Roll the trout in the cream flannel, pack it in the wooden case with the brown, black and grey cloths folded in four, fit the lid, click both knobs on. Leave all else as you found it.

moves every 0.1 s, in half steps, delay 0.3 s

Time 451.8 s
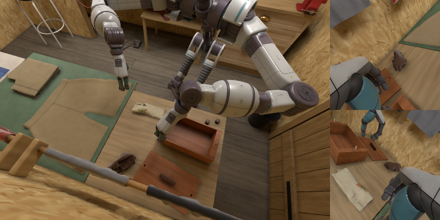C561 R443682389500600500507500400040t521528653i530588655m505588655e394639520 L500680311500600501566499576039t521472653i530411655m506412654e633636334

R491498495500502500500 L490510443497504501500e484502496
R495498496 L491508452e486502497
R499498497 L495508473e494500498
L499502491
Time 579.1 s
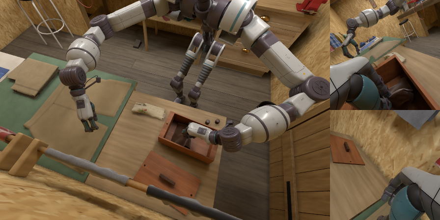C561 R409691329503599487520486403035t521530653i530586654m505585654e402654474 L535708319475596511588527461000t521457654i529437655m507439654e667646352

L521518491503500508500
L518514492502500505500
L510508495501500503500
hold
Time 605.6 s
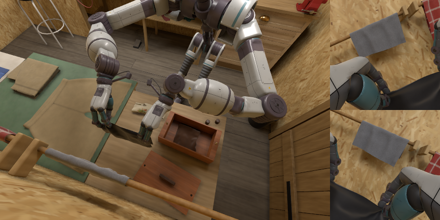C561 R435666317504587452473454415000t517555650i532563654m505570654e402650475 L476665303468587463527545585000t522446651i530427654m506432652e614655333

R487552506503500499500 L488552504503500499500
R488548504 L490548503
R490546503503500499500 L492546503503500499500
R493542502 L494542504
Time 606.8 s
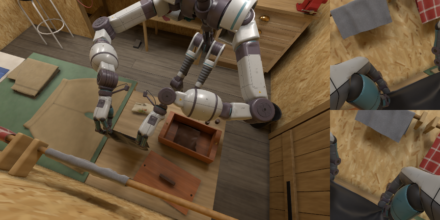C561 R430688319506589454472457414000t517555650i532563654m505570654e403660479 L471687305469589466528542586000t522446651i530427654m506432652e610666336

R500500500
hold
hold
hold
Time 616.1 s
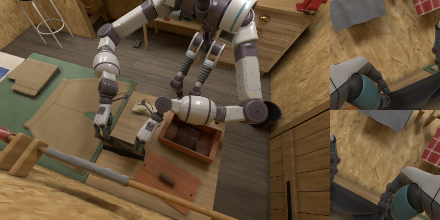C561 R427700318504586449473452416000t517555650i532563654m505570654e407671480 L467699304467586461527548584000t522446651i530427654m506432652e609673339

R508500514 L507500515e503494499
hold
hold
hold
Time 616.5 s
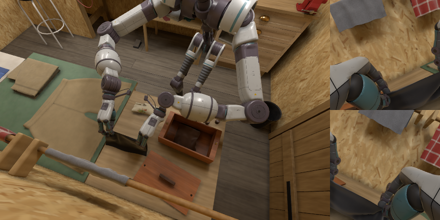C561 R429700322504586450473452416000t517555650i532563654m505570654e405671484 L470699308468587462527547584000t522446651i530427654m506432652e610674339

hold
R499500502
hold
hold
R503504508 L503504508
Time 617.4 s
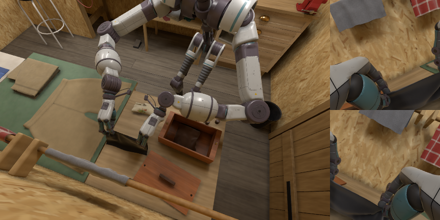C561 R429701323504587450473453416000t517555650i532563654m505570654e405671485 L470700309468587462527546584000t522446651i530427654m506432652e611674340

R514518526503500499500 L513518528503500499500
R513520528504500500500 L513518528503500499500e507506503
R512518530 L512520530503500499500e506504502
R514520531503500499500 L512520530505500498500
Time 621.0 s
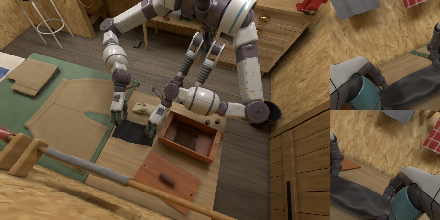C561 R438714345506590457472461413037t521529653i530586654m506586654e405676501 L479713331470591470528539588041t521473653i530412655m506411655e616681343

hold
hold
hold
R502484501 L502482501t500502500i500497500m500497500
R501466503503500499500 L502466501
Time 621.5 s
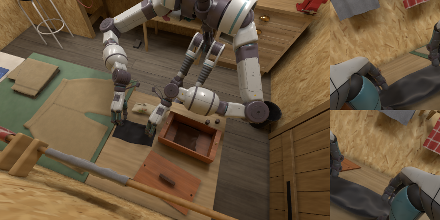C561 R438714345506590457472461413037t521529653i530586654m506586654e405675501 L479713331470591470528539588041t521473653i530412655m506411655e616681343

R501458503 L500458500502500501500t500502500m500498500
R499458502 L500460500503500499500e493480489
R499464502502498501500 L500466500503504497500e496476488
R498470499504496501500e488468493 L500472500501508496500e504476489
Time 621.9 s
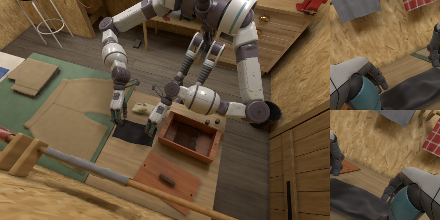C561 R438707345507591458471462412036t521529653i530586654m506586654e403673501 L479706331470591470528538588045t521475653i530409655m506409655e616679343

R496476499505492504500 L499476497500516494500
R490478498507490505500 L495478496502524490500
R485482499507490505500 L494480493504528489500
R480482497506488507500 L492482493504530491500
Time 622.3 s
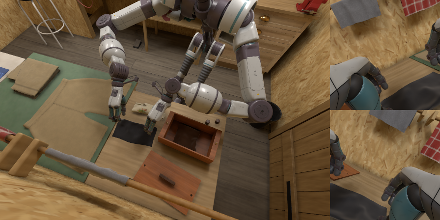C561 R438701345506592460475463411036t521529653i530586654m506586654e401666500 L479700331471592473535536586046t521475653i530409655m506409655e616674340

R473484498506488507500 L491484490502532490500
R469482497506488507500 L488486491502534488500e513458488
R465486497506486507500 L486488491504534489500e509458488
R463486497506486507500 L485488490504534489500e504462489
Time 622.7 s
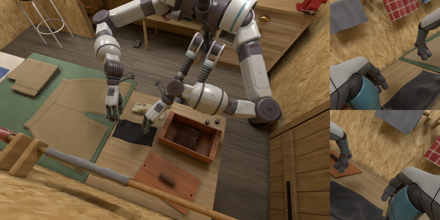C561 R434697345505594465484466407036t521529653i530586654m506586654e399659499 L477697330475595480557531576046t521475653i530409655m506409655e620666338

R465488495508488507500 L483490489502534488500
R468490494508488507500 L483492489502534488500
R471492493507486505500 L482496491504534489500
R472494494507488505500e496472488 L482498491504536489500
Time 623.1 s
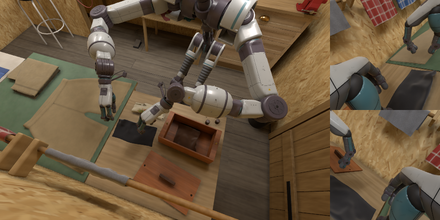C561 R425694344502596471497471404036t521529653i530586654m506586654e397652498 L474694328481597488579522557046t521475653i530409655m506409655e620658335

R475492493507490505500 L481500493504536491500
R477492493506492502500 L481500493503536493500
R479494492504492500500 L481502495503534493500
R480494490504494500500 L479502494500534494500e475482493
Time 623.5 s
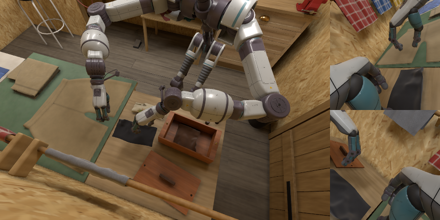C561 R419693343501597476507476403036t521529653i530586654m506586654e396646495 L470694327487599494593514534046t521475653i530409655m506409655e617652333

R480494490506494500500 L478504496500532494500
R480494490506492500500 L478504496502530494500
R482496491504494501500 L478504496502530494500
R485498490504494501500 L478504496502530494500
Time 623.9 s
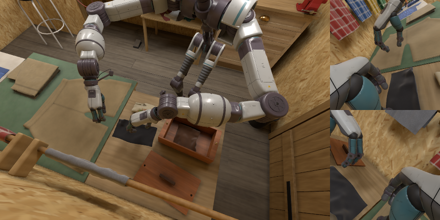C561 R415692341502598480512480403036t521529653i530586654m506586654e396645491 L465694326492600497599509510046t521475653i530409655m506409655e611649331

R486498491504494500500 L479504499502528494500
R486498491504494500500 L479506499502526494500
R488498491504496501500 L479508499500522496500
R488498491504496501500 L481508499500520496500
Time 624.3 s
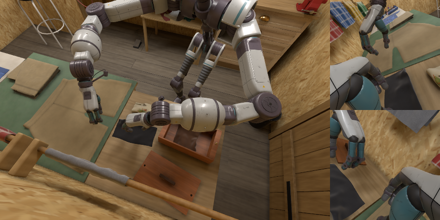C561 R411691339503599483517483403036t521529653i530586654m506586654e397644487 L461695326495600500599504488046t521475653i530409655m506409655e603649331

R490498492502496501500 L483508500500520496500
R492498493502496501500 L485508499501518496500e468496501
R495500496
L498500499
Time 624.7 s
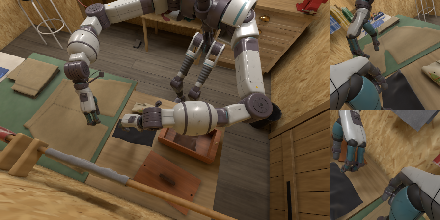C561 R409691337503599486520485403036t521529653i530586654m506586654e398644484 L457697325499600500596501472046t521475653i530409655m506409655e594650331

R502500501500500500500
hold
hold
R498500499
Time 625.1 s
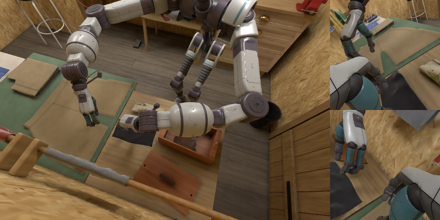C561 R409691337503599486521486403036t521529653i530586654m506586654e398644483 L456697325499600501595501470046t521475653i530409655m506409655e592650331

hold
hold
L499508504
L496516505
L495524507500498500500
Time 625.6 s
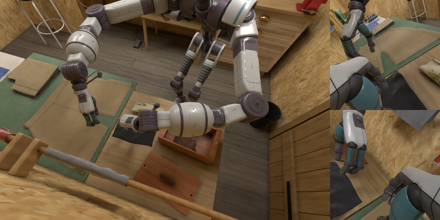C561 R409691337503599486521486403036t521529653i530586654m506586654e398644483 L456697325499600501595501470046t521475653i530409655m506409655e592650331

L495526507500496500500
L495528509
L493528506500496500500
L496532505
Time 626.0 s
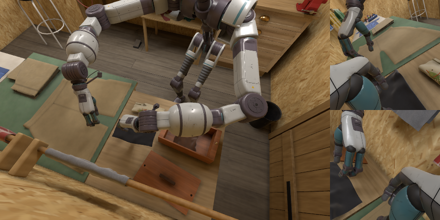C561 R409691337503599486521486403036t521529653i530586654m506586654e398644483 L456701326500600501596501471046t521475653i530409655m506409655e591652332

L496534505498496499500
L499532504
L499530502500496500500
L500530500e503508503
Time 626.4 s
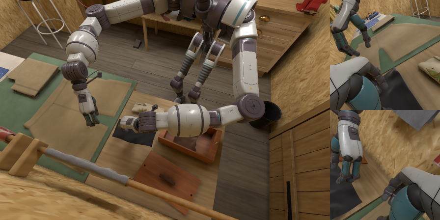C561 R409691337503599486521486403036t521529653i530586654m506586654e398644483 L454708328500600501596500473046t521475653i530409655m506409655e591655333

L499528502e501506503
L500524500
L502520501
L500510500
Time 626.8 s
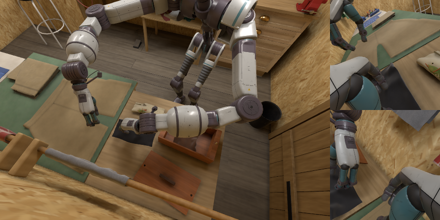C561 R409691337503599486521486403036t521529653i530586654m506586654e398644483 L454715328500600501597500476046t521475653i530409655m506409655e591657333

hold
hold
hold
hold
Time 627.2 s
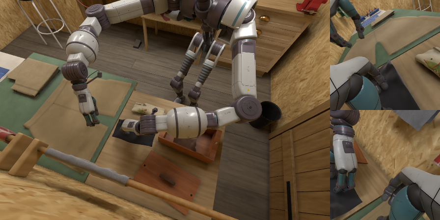C561 R409691337503599486521486403036t521529653i530586654m506586654e398644483 L454717328500600501597500476046t521475653i530409655m506409654e591659334

L500506500
hold
Lm500499500
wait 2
Lt500497500i500503500m500503500
Lt500495500i500505500m500504500
Lm500504500
Lt500496500i500505500m500504500
Lt500496500i500505500m500504500
Li500505500m500504500
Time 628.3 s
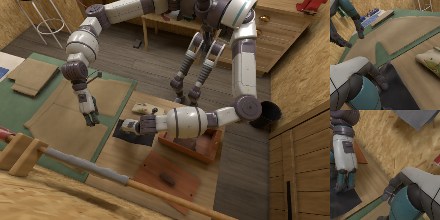C561 R409691337503599486521486403036t521529653i530586654m506586654e398644483 L454717328500600500597500476040t521473653i530412655m506412654e591659334

Lt500496500i500505500m500504500
Lt500496500i500505500m500504500
Lt500495500i500505500m500504500
Lt500495500i500505500m500504500
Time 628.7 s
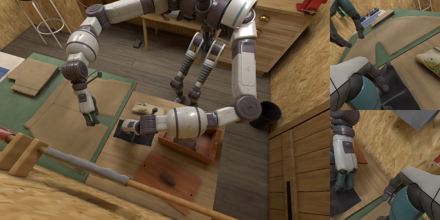C561 R409691337503599486521486403036t521529653i530586654m506586654e398644483 L454717328500600501597500476031t521469653i530417655m506417654e591659334

Lt500495500i500506500m500504500
Lt500495500i500506500m500504500
Lt500495500i500506500m500504500
Lt500495500i500506500m500504501
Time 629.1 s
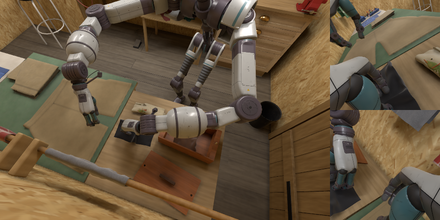C561 R409691337503599486521486403036t521529653i530586654m506586654e398644483 L454717328500600501597500476022t521465653i530422655m506422654e591659334

Lt500495500i500506500m500504501
Lt500494500i500507500m500505500
Lt500494499i500507499m500506499
Lt500493500i500508499m500506500
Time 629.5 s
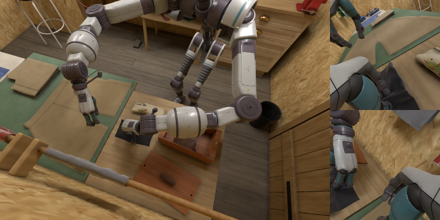C561 R409691337503599486521486403036t521529653i530586654m506586654e398644483 L454717328500600501597500476012t521460654i530429655m506426655e591659334

Lt500493499i500502499m500505500
Lt500498499m500505500
Lm500506499
Lt501493498i500505499m500501499
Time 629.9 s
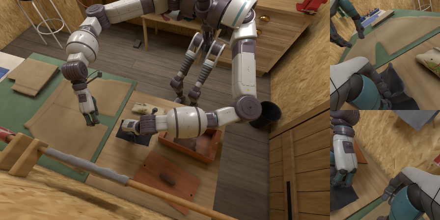C561 R409691337503599486521486403036t521529653i530586654m506586654e398644483 L454717328500600500597500476002t521456654i530435655m506433655e591659334

Lt501489498i500508498m500500499
Lt501487497i500508498m500501499
hold
hold
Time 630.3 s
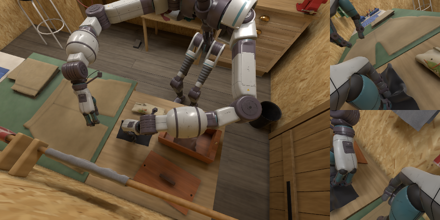C561 R409691337503599486521486403036t521529653i530586654m506586654e398644483 L454717328500600500597500476001t521457654i530435655m506436654e591659334

Lt501487496
Li499507497
hold
hold
hold
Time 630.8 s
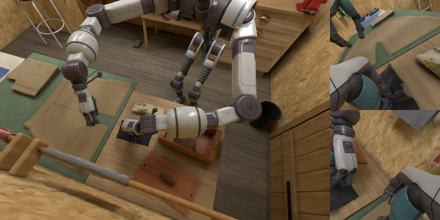C561 R409691337503599486521486403036t521529653i530586654m506586654e398644483 L454717328500600500597500476000t521456654i530436655m506435655e591659334

hold
Lt502480493i500514495m501505497
Lt504468488i499521491m501509495
Lt505462483i498525488m501511494
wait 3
L500496500
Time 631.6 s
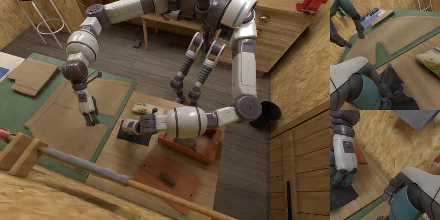C561 R409691337503599486521486403036t521529653i530586654m506586654e398644483 L454717328500600500597500476000t521454654i531436655m506438653e591659334

L500484500
L500470500
L501462498
L503458499
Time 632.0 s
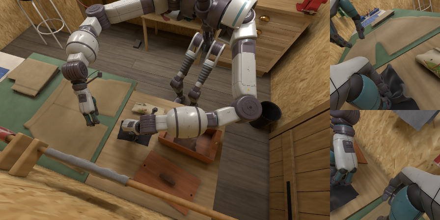C561 R409691337503599486521486403036t521529653i530586654m506586654e398644483 L454715328500600501597500476000t521454653i531436655m506438653e591658333

L502456501e505476493
L500454500e498474493
L501452498e500476494
Re500492500 L501450498e500476494
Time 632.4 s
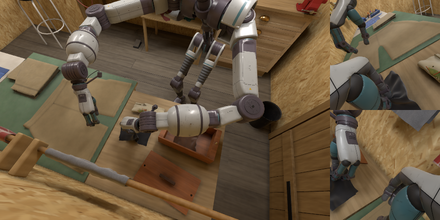C561 R409691337503599486521486403036t521529653i530586654m506586654e398644483 L455705328500600500597500476000t521454653i531436655m506438653e591654332

L501448498e500476496
L500448500e500476496
L500450500e500478496
L500452500e497480497
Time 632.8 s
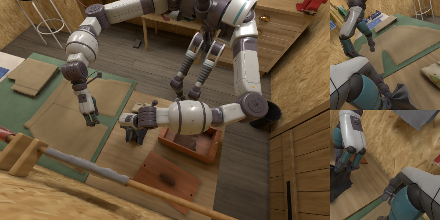C561 R409691337503599486521486403036t521529653i530586654m506586654e398643483 L455694328500600500597500476000t521454653i531436655m506438653e592649331

L501454498e499480497
L501458498e499480497
L503464499e499482497
L500468500e501484498
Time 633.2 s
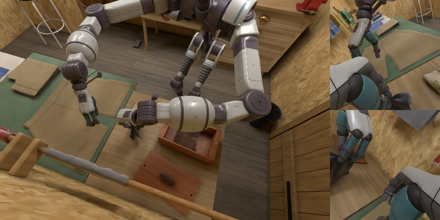C561 R409691337503599486521486403036t521529653i530586654m506586654e398643483 L455684328500600500597500476000t521454653i531436655m506438653e591644330

L500472500
L500484500
hold
hold
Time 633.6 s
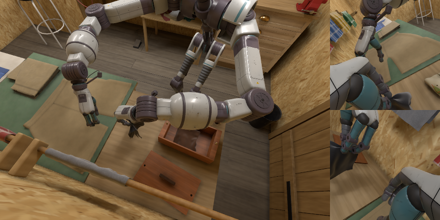C561 R409691337503599486521486403036t521529653i530586654m506586654e398643483 L455677328500600500597500476000t521454653i531436655m506438653e591640330

hold
hold
hold
hold
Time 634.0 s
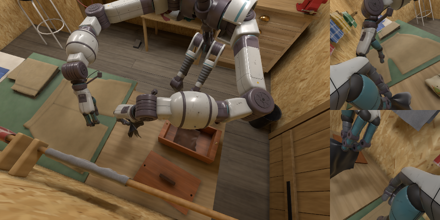C561 R409691337503599486521486403036t521529653i530586654m506586654e398643483 L455677328500600501597500476000t521454653i531436655m506438653e591640330

hold
hold
hold
L510486497500502500500
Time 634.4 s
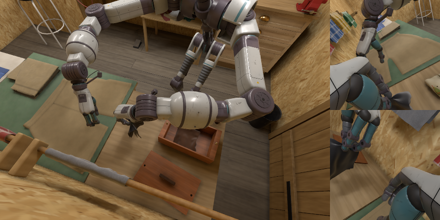C561 R409691337503599486521486403036t521529653i530586654m506586654e398643483 L455677328500600501597500476000t521454653i531436655m506438653e591640330

L519472496
L524462494500502500500
L526462493500504500500
L528462494
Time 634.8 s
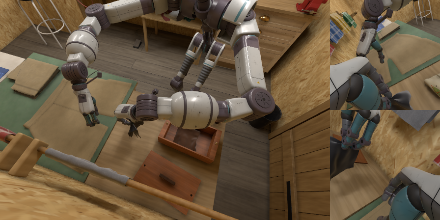C561 R409691337503599486521486403036t521529653i530586654m506586654e398643483 L457674327500600501597500475000t521454653i531436655m506438653e592639329

L529462496500502500500
L534464496500504500500e529480498
L539466493
L543472495501504498500
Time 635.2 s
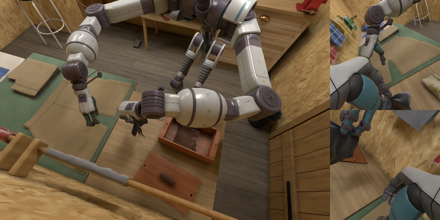C561 R409691337503599486521486403036t521529653i530586654m506586654e398643483 L464665326499600500596501472000t521454653i531436655m506438653e597636329

L544482495501504498500
L546490496502504501500
L552494498500504500500
L559496503501504498500
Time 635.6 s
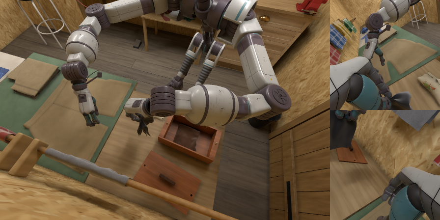C561 R409691337503599486521486403036t521529653i530586654m506586654e398643483 L474660325500600500595500470000t521454653i531436655m506438653e605634329

L562496506501504498500e557496507
L567496508500504500500e563494509
L571496510502504501500e566498512
L574498509503504499500e567498515
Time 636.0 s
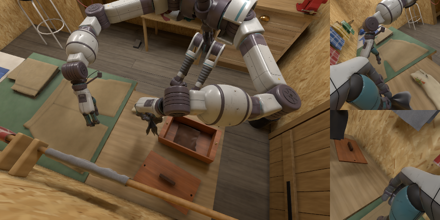C561 R409691337503599486521486403036t521529653i530586654m506586654e398643483 L485659326500600500595500467000t521454653i531436655m506438653e616634330

L573498506501504498500
L573500504501504498500
L573500500503504499500
L570498495503506499500
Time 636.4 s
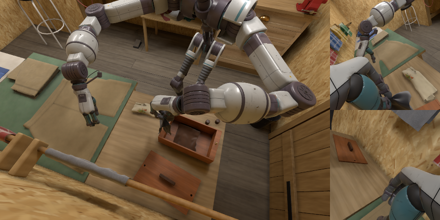C561 R409691337503599486521486403036t521529653i530586654m506586654e398643483 L503658328499600500593501464000t521454653i531436655m506438653e632633333

L566500489
L565506482501502498500
L564508477e551496524
L564514477501502498500e549494523
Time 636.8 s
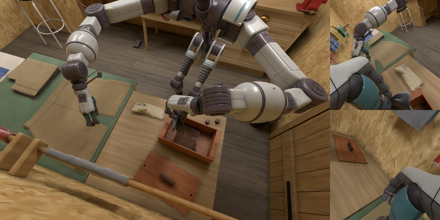C561 R409691337503599486521486403036t521529653i530586654m506586654e398643483 L518659326499600500592501462000t521454653i531436655m506438653e645634338

L562522476e550498525
L560528476500502500500e546500526
L557526474500502500500
L551532479
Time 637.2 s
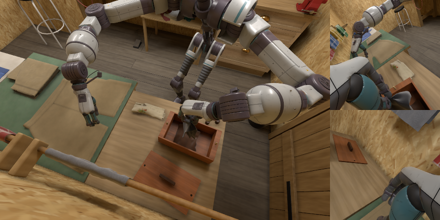C561 R409691337503599487521486403036t521529653i530586654m506586654e398643483 L530662322500600501592500461000t521454653i531436655m506438653e656633344

L546530481
L538534484
L535540487
R500500500 L530544488
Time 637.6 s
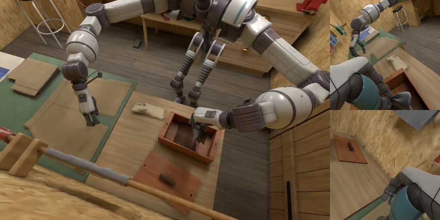C561 R409691337503599486521486403036t521529653i530586654m506586654e398642483 L542668317499600501592501460000t521454653i531436655m506438653e665633349

L528544487
L528538487
L528534487
L528530487
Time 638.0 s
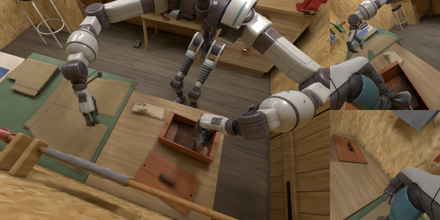C561 R409691337503599486521486403036t521529653i530586654m506586654e398642483 L549677314500600501592501460000t521454653i531436655m506438653e669634352

L530528490
L528522489
L523518490
L513512494
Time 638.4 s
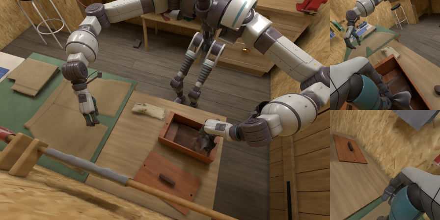C561 R409691337503599486521486403036t521529653i530586654m506586654e398642483 L556685311500600501592501460000t521454653i531436655m506438653e673634355

L505504498
hold
hold
hold
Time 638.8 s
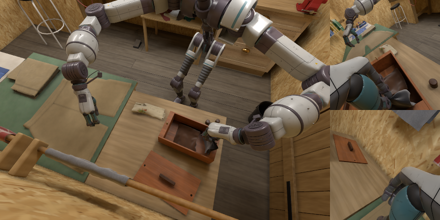C561 R409691337503599486521486403036t521529653i530586654m506586654e398642483 L559687310500600501592501460000t521454653i531436655m506438653e675634356

hold
hold
hold
hold
